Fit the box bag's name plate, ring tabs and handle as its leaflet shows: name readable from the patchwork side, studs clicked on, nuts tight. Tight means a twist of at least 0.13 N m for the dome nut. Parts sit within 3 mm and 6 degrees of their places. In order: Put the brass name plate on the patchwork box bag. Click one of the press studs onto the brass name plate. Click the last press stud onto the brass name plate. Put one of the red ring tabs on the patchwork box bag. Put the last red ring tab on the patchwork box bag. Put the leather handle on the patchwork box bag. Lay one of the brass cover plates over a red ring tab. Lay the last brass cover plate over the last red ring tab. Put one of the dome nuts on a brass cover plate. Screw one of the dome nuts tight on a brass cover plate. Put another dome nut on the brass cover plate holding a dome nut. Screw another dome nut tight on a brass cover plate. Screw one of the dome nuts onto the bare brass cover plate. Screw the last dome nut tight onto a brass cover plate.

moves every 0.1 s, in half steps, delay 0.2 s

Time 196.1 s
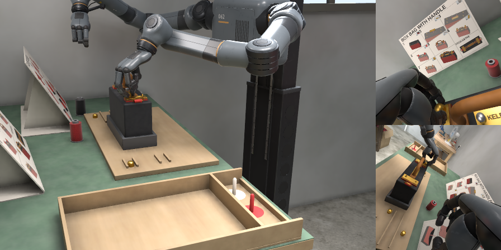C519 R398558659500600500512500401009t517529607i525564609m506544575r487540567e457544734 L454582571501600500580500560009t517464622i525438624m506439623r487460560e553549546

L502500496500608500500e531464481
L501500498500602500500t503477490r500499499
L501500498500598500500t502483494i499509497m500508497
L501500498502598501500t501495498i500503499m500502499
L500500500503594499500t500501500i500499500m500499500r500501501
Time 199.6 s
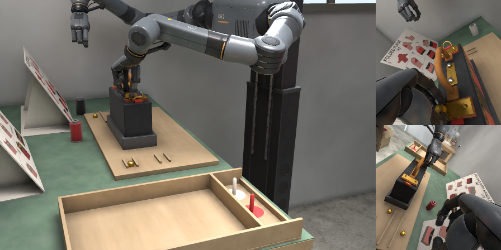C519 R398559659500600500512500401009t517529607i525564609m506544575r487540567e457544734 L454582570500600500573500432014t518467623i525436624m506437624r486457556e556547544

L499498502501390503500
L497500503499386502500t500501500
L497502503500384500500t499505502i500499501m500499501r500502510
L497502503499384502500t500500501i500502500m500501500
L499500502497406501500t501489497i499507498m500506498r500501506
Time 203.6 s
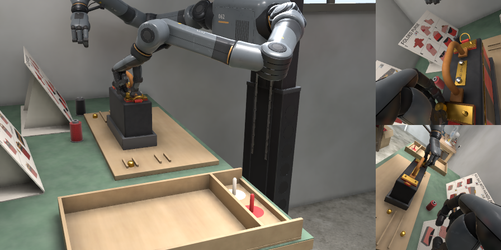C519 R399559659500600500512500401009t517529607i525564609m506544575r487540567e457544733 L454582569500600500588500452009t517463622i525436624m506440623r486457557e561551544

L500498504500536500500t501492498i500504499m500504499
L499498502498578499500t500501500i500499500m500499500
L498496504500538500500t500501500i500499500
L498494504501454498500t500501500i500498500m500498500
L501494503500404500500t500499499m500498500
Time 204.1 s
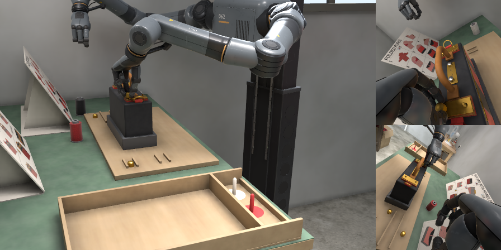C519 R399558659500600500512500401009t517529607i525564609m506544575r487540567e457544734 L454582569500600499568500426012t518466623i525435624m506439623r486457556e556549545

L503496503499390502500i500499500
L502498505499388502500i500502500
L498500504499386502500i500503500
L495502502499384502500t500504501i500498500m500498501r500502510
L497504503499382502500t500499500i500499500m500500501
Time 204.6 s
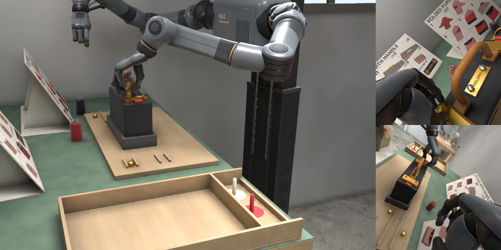C519 R399558659500600500512500401009t517529607i525564609m506544575r487540567e457544734 L454581570502600500600498507014t517466622i525434624m506437623r486457556e562552544

L499502502498408504500t501490498i500503499m500504499r500501506
L499498502498456504500t502478493i499510498m500510496r500500499
Lt503472488i499514496m500513494
Lt503475489r500500497
L500498496498526499500t503474489i499513496m500514494r500500497
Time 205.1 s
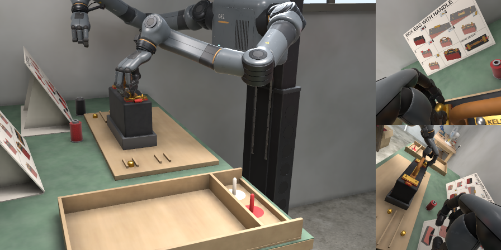C519 R398558659500600500512500401009t517529607i525564609m506544575r487540567e457544734 L454582571500600501569499572010t517464622i525437624m506438624r487459563e551557551

L500498496498572499500
L502498496500602500500r500500497
L503498497502614501500t503475489i499512496
L502498496501614503500
L499498497501608503500t503477490i499511496m500512495r500499498
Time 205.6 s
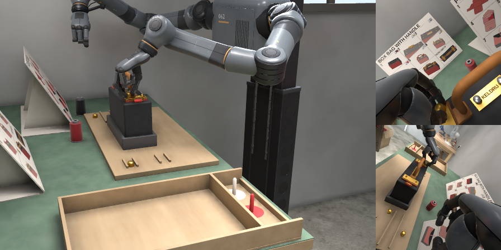C519 R399558659500600500512500401009t517529607i525564609m506544575r487540567e457544734 L454582570502600500597498523009t517464622i525438624m506438624r487459559e559555546

L497498497500604500500t502486495i500506498m500507497r500499499
L496498498500606500500t500498500i500501500m500501500r500500501
L497498501502582501500t500501500i500499500m500499500r500501501
L499496502502500501500t499501500i500499500m500498500
L499496502500424500500t500501499i500498500m500497500e540516490
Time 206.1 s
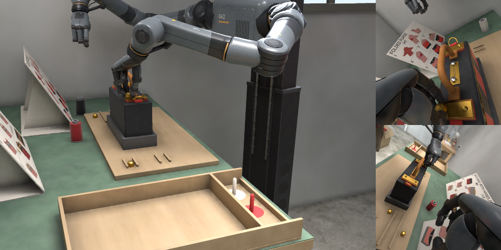C519 R399558659500600500512500401009t517529607i525564609m506544575r487540567e457544733 L454582570500600499572499431011t517466623i525437624m506438624r487459558e558548544

L504496502500396500500i500498500e541536497
L503498503501390503500m500499500
L498500504499388502500
L497502503500386500500t500504501i500499500m500499500r500500508
L497502503500384500500t500500501i500501500m500501500
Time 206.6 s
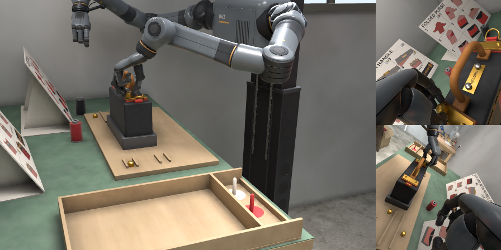C519 R399558659500600500512500401009t517529607i525564609m506544575r487540567e457544733 L454581570501600500600499497016t517467622i525434624m506435624r487459559e562553544

L497502501497392501500t500494499i500503499m500503499r500500504
L499502502497434501500t502483495i499508498m500508497r500499498
L500502500498476499500t503473489i499513496m500512495r500500497
L501500498498496499500t504473488i499512496m500512495r500500497
L500500496498508499500i499512497m500513495r500500497
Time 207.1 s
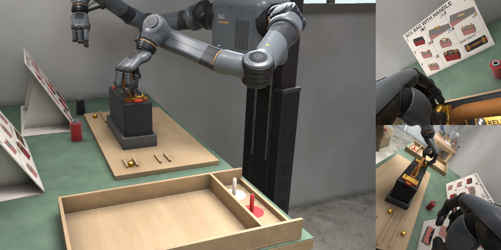C519 R399558660500600500512500401009t517529607i525564609m506544575r487540567e457544733 L454582571500600501569500572011t517466622i525437623m506438623r487459563e551559551

L500502496498548499500
L502502496499592497500t503475489i499512496r500500497
L502506495501612498500t502477490i499512495m500514493r500499497
L501508494500616500500t502479491
L500512496500614500500t501485494i499507498m500513494r500499498
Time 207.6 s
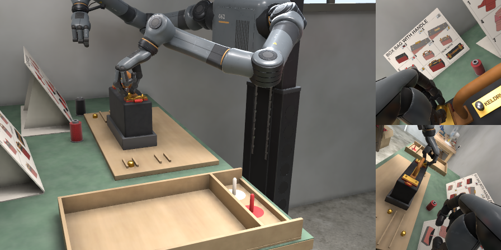C519 R399558659500600500512500401009t517529607i525564609m506544575r487540567e457544733 L454581571501600499594499534006t518461621i525440623m506438624r487459559e557557548

L498512495501606498500t502484493m500511494r500499499
L497512497502568501500m500511495
L498512499502526501500t503485494m500510495
Lt502486494
L498512499t502487495i500505498m500509496
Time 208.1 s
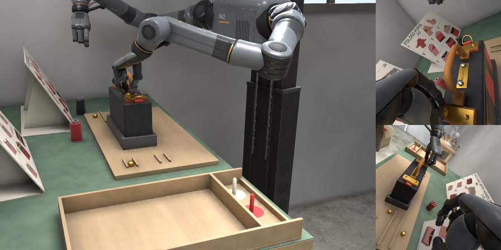C519 R399558659500600500512500401009t517529607i525564609m506544575r487540567e457544733 L454580570499600500588501453001t517458620i525441623m506439624r486457557e561551544

L498512499501506498500t502488495
L498514499499542497500t502493498i500502499m500506497r500500501
L498514499499578497500t500504501i500497500m500500499r500501505
L498514499501532498500t499513503i501494501m500496500r500504507
L497512501501450498500t499515504i501493502m500495501r500502507
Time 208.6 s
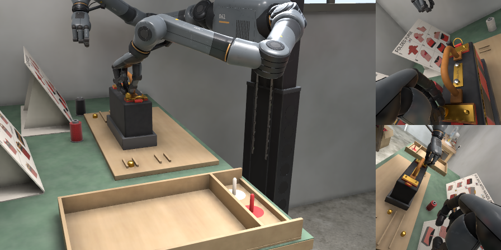C519 R399558659500600500512500401009t517529607i525564609m506544575r487540567e457544733 L454580570500600499576499435002t518458620i525441623m506439624r486457557e559550544

L502510501500404500500t499515504r500501506e544536496
L502506501501392503500t499511502i500498501e532546506
L501500503501388503500t500503500
L498500504500386500500t500497500i500502500m500502500
L497500503500386500500
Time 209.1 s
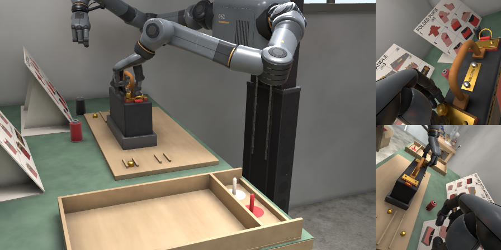C519 R399558659500600500512500401009t517529607i525564609m506544575r487540567e457544734 L454582570501600500599499488025t516476624i525434625m506434625r487460567e562555545

L497502503499386502500t500497500m500501500
L499504502497414501500t500494500i499506500m500505500
L501502503498462499500t500494498i500503499m500502499
L502500501498492499500t501484495i499508498m500507497r500500498
Lt500497499i500502499m500502499r500499500
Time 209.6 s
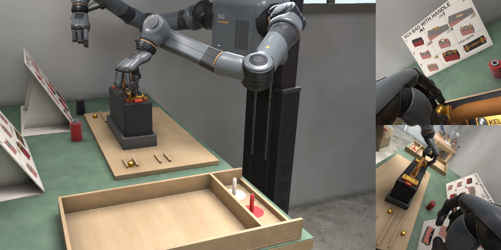C519 R398559659500600500512500401009t517529607i525564609m506544575r487540567e457544734 L453582571500600501570500572016t517470624i525438625m506437625r487460567e552561552

Lt501491498i499506499m500505499r500500498
Lt502482494i499512496m500509497r500500497
Lt503472489i499516494m500513494
Lt503475490i499514495m500511495r500500497
L501498498500530500500t502478492i499512496m500510496r500500497
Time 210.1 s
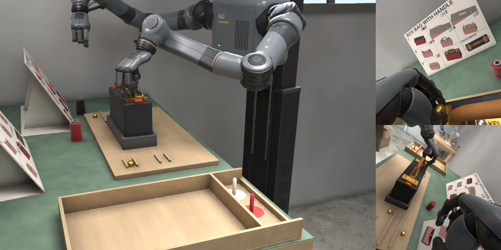C519 R398558659500600500512500401009t517529607i525564609m506544575r487540567e457544734 L453582571500600500569500572010t517466623i525440624m506440624r487460564e551561553

L502498496500576500500t502480492i499511496m500509496
L503498497500606500500t502482494i499510497m500507497r500500497
L503500497500614500500t502484494i499508497m500506497r500500497
L502500496500614500500t501486496i499508498m500506498
L502500496500612500500t501488496i499507498m500505498r500499498
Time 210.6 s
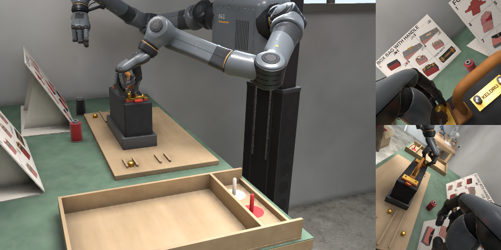C519 R399558659500600500512500401009t517529607i525564609m506544575r487540567e457544734 L454582571501600499598499521009t517466623i525440625m506440624r487460560e559559548

L502500496502610501500t500494498i500504499m500503499r500499500
L500500496503610499500t499500500i500501500m500501500r500500501
L501498498502568501500t500501500i500499500m500499500
L500496500502480501500t500502500m500499500
L502496501501416498500t500501499i500498499m500498499
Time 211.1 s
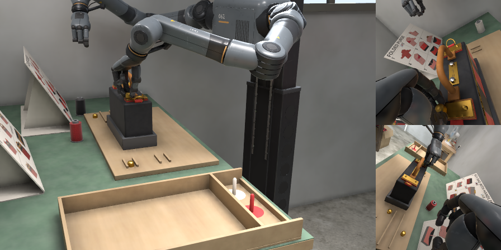C519 R399558659500600500512500401009t517529607i525564609m506544575r487540567e457544734 L454582570500600499570499429012t517467623i525438625m506439625r487459559e556551545

L504496502500394500500t500502500i500498500m500497500
L501498503499390502500t500503500i500498499m500497500
L498500504499388502500m500498500
L497502503500386500500t501500500i500501499m500501500
L497504503500386500500t500499500m500501500
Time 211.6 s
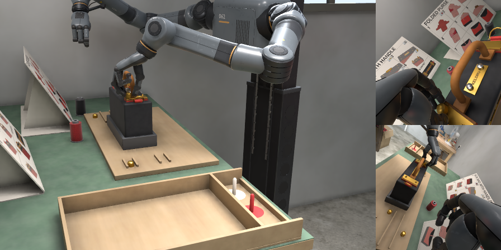C519 R399558659500600500512500401009t517529607i525564609m506544575r487540567e457544733 L454581570501600500600499501019t517471623i525434625m506436624r487460559e562553544

L498504504499400502500t500497500i500503500m500503500r500500508
L501502503497442501500t499496500i500503500m500504500
Li500503500
Lt500501500i500504500m500499500
Lt500498499i500499500m500501499
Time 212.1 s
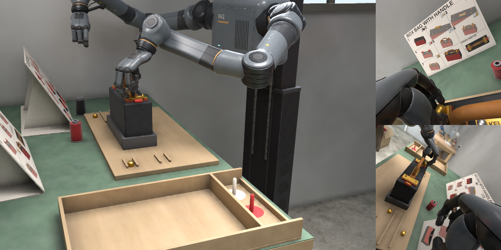C519 R398559659500600500512500401009t517529607i525564609m506544575r487540567e457544733 L453582570500600500569500573014t517469623i525437624m506438624r487460566e551559552

L500500500t502486495i500505498m500506497r500500498
Lt502479493i499508497m500510496r500500497
Lt501486496i500506498m500506498
L500498500500514500500t502484495i499507498m500506498r500500497
L501498498500558500500t503481494i499509497m500508497r500500497
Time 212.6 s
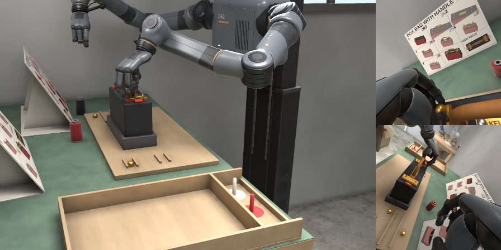C519 R399558659500600500512500401009t517529607i525564609m506544575r487540567e457544734 L454582570500600500569500572010t517466623i525438624m506441623r487459565e551559552

L501500498501598498500t503481493
L503500499500612500500t503479492i499511496m500509495r500500497
L503500499502614501500t502478491i499512496m500510495
L501500498502612501500t502478491m500511495r500500497
L500498500502600501500r500499497
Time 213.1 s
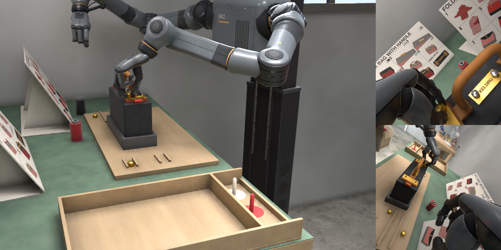C519 R399558659500600500512500401009t517529607i525564609m506544575r487540567e457544733 L454582570501600499600499508009t518465622i525438624m506441624r487459561e560556546

L502498501502560501500t502479492m500510495
L501498503t502480492
Lt502481493m500509496r500499499
Li499511497
L501498503500510500500t501487496i499508498m500506498
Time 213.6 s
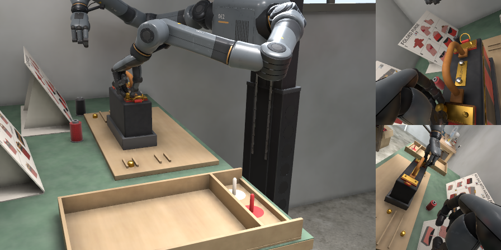C519 R398559659500600500512500401009t517529607i525564609m506544575r487540567e457544734 L454582570500600500588500452009t517465623i525438624m506441624r487458557e561551544

L502498501498550499500t500496499i500502499m500502499
L501498503501574498500t500501500i500499500m500499500r500501501
L499498502501514498500t500501500i500499500
L501496503500436500500t500501500i500498500m500498500
L505496502499398502500t500501500i500497500m500497500e544536496
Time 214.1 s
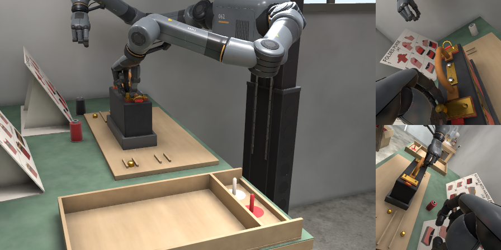C519 R398558659500600500512500401009t517529607i525564609m506544575r487540567e457544734 L454582570500600500568500427013t517468623i525437624m506440624r487458557e555549545

L505496502499390502500
L499498502499386502500t500501499m500499499
L495500502499384502500t500499500i500501500m500503499
L497502503499384502500m500503499
L499502502499388502500t500501501i500501500m500500501r500501507
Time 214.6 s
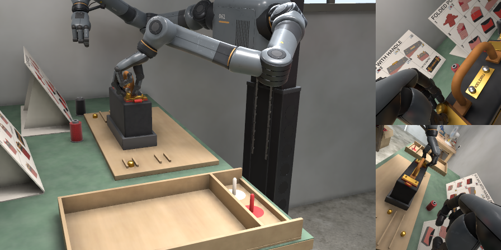C519 R399558659500600500512500401009t517529607i525564609m506544575r487540567e457544734 L454582570502600500599498514017t517469623i525434624m506436624r487459558e561556545

L499500502499422502500t500497501i500504500m500503501r500501509
L499498502497468501500t500502500m500498501
Li500504500
Lt500496499i500501500m500502499
Lt501485496i500506498m500508497r500500498
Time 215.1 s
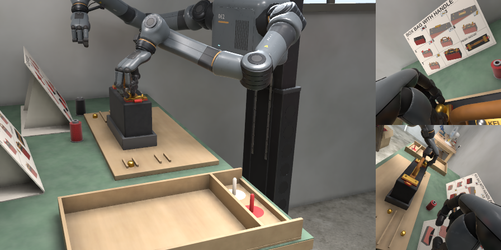C519 R398558659500600500512500401009t517529607i525564609m506544575r487540567e457544734 L453582571501600500569499572015t517469624i525437625m506437625r487460566e550560553

Lt503474491i499511496m500513495r500500497
Lt503475490i499512495m500511495
L501500498499502502500t503482494i499509497m500508497r500500497
L501500498500538500500t503484494r500500497
L501498498500586500500t503483494
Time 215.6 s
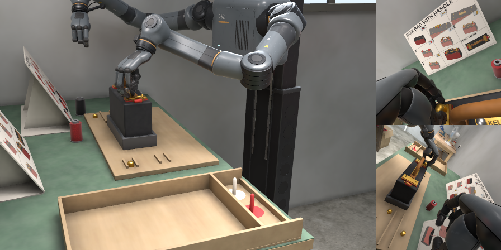C519 R399558659500600500512500401009t517529607i525564609m506544575r487540567e457544734 L454582571501600500569500572009t516465623i525438624m506440624r487460564e550560553

L501500498500610500500r500500497
L501500498500614500500t502481493i499510497
L501500498502612501500t502480492m500508496r500499497
L501500498502610501500t502483494i499510497m500508497
L500500500502610501500t501492498i500504499m500504499r500500499
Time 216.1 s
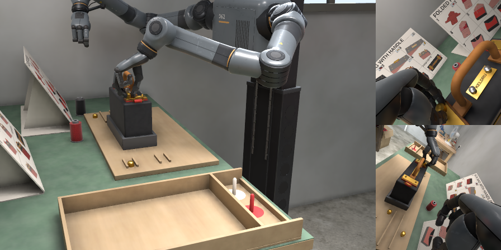C519 R399558659500600500512500401009t517529607i525564609m506544575r487540567e457544733 L454582570501600499599499485009t517465623i525437624m506440624r487459559e562555545

L500500500502610501500t500501500i500500499m500501500r500501502
L501498503502552501500t500501500i500499500m500499500r500501502
L501496503500462500500t500502500i500499500m500498500
L504496502500408500500t500501500i500498501m500497500
L503496503500392500500t500502500i500497500m500497500
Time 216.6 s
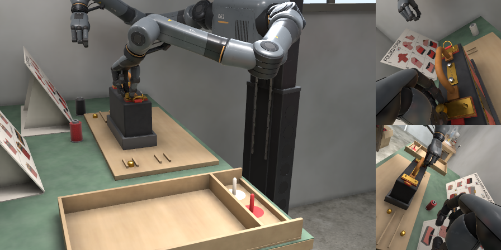C519 R398559659500600500512500401009t517529607i525564609m506544575r487540567e457544734 L453582570500600500573499432013t517468623i525436624m506439624r487460560e555550546

L500498504500390500500
L497500503499388502500t500501500m500499499
L497500503499384502500t500499500i500502500m500502499
L497500503499384502500t500499500i500503500m500501500r500500502
L497500501497406503500t500497500i500504500m500504500r500500507
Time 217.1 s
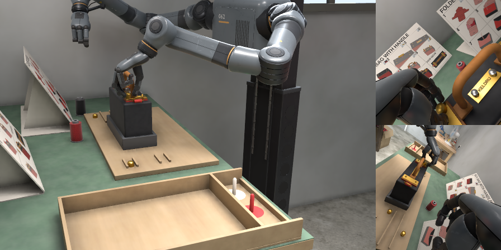C519 R399558659500600500512500401009t517529607i525564609m506544575r487540567e457544733 L454582570502600501596498526018t517469623i525433624m506435624r487460560e561555545

L499498502497452501500t500497500i500505500m500504501
L500498500i500505500
Lt500497499i500502499m500501499
Lt502486495i500506497m500506496r500500498
L502500501499498502500t502482494i499507497m500507496r500500497
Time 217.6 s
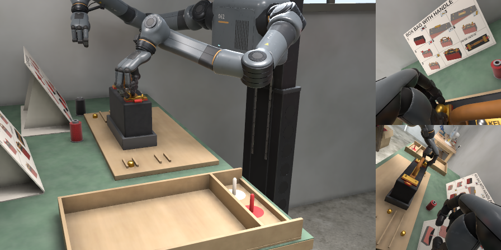C519 R398558659500600500512500401009t517529607i525564609m506544575r487540567e457544734 L453582570501600500569499572013t517468624i525438625m506439625r487460567e551558551

L500498500499520502500t502484495
L501498498500568500500t502482494i499509497m500507497r500500497
L501498498500602500500i499510497r500500497
L503498499500612500500t502482493m500508497
L501498498500614500500t502480492i499511496m500509496r500500497
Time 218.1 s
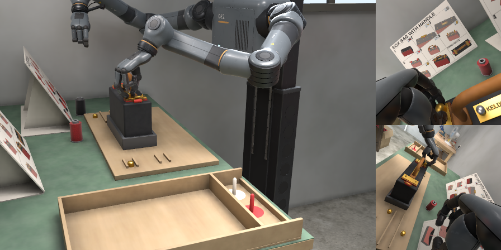C519 R399558659500600500512500401009t517529607i525564609m506544575r487540567e457544733 L454582570501600500589499545010t517465623i525437624m506440623r487460563e555558549

L501498498500612500500t502479492i499513496m500510496
L500498500501592503500r500500497
L501496503502550501500r500499498
L501496503t503480492i499511496r500499498
Lt503481493m500509496
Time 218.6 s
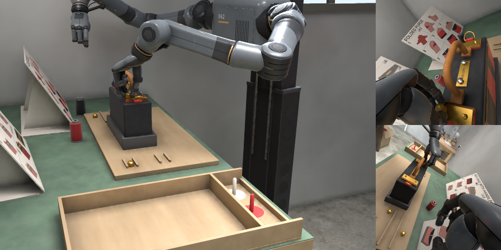C519 R398559659500600500512500401009t517529607i525564609m506544575r487540567e457544734 L454582570500600499589500454009t517465623i525438624m506440624r487460559e561551544

Lt502483494i499509497m500507497r500499499
L501498503500516500500t501491497i500505498m500504498
L502498501500560500500t500498500i500501500m500501500r500500501
L501498503500568500500t500501500i500499500m500499500r500501501
L499496502500496500500t500501500i500499500m500499500
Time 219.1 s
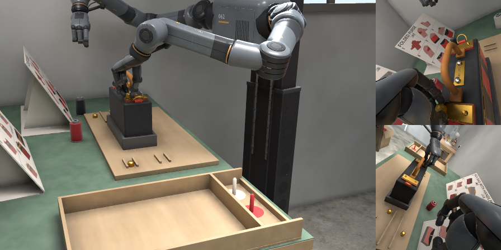C519 R399558659500600500512500401009t517529607i525564609m506544575r487540567e457544733 L454582570500600499582499443010t517465623i525437624m506439624r487458557e560550544

L501496503500424500500t500501500i500498500m500498500e540516490
L504496502500396500500t500501499i500497500m500497500e540538498
L504498502500390500500
L499500502499386502500
L497502503499384502500t500499500i500501500m500502499
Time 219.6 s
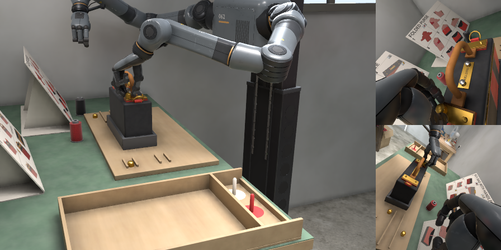C519 R399558659500600500512500401009t517529607i525564609m506544575r487540567e457544734 L454581570501600500597499475017t516468623i525434624m506436624r487459558e561553544

L497502503499384502500t501500500r500500501
L497500501499392502500t501500501m500502500r500501509
L499500502497432501500t500498501i500504500m500503501
Lm500503501
Lt500497500i500504500m500499500
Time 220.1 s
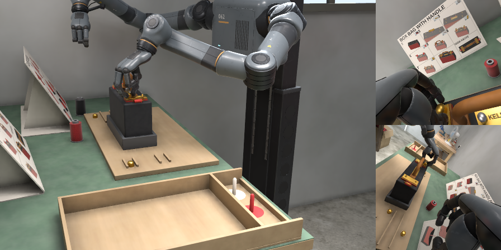C519 R399558659500600500512500401009t517529607i525564609m506544575r487540567e457544733 L453582571500600501572499569016t517469623i525435624m506437624r487460563e553560551

Lt500499499i500499500m500501499
Lt501488496i500504498m500506497r500500498
Lt502481493i499509497m500510496r500500497
L501500498
L501500498500506500500t502481494i499509498r500500497
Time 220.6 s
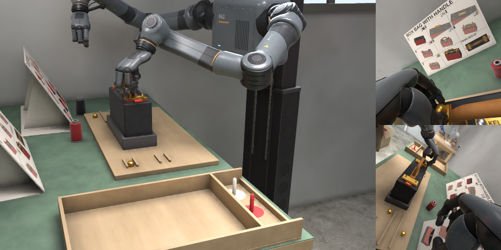C519 R399558659500600500512500401009t517529607i525564609m506544575r487540567e457544734 L454582571501600500569500572012t517466623i525437624m506439624r487460566e550560553

L501500498500548500500t502482494i499509497r500500497
L501500498500592500500r500500497
L502500496500610500500t502481493i499509497m500509497r500500497
L502500496502614501500
L501500498502614501500t502479492i499511496m500510496r500500497
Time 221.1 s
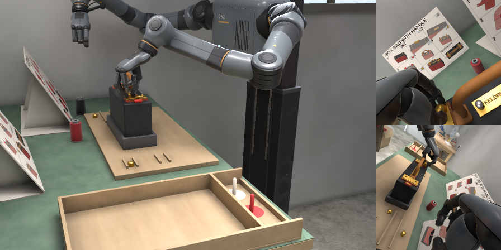C519 R399558659500600500512500401009t517529607i525564609m506544575r487540567e457544733 L454582570501600500594499534010t517465623i525438624m506439624r487460561e557559549

L501500498502610501500t502484494i499509497m500508497
L500500500502610501500t501494498i500503499m500503499r500499500
L500500500502604501500t500501500i500499500m500499500r500500502
L501498503502534501500t500501500i500499500
L501496503500448500500t500502500i500498500m500498500
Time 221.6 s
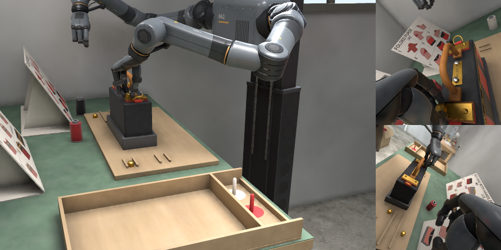C519 R399558659500600500512500401009t517529607i525564609m506544575r487540567e457544733 L454582569500600499576499435011t517465623i525437624m506439624r487460559e558552545

L503496503498402499500t500501500i500498500m500497500
L503496503499392502500t500502500i500497500m500497500
L498498504501388503500
L497500503499386502500t500499500i500501500m500501499
L497500503499384502500t500499500i500503500
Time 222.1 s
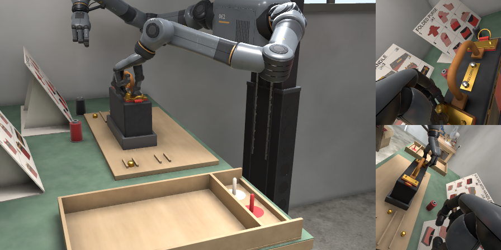C519 R399558659500600500512500401009t517529607i525564609m506544575r487540567e457544733 L454582570501600500599499488018t517469623i525433624m506435625r487460560e562552544

L497500503499384502500t500501500i500501500m500500501r500500505
L497500501497414501500t500497500i500504500m500504500r500500506
L499498502497462501500i500504500
Lm500505500
Lt500500499i500500499m500501500
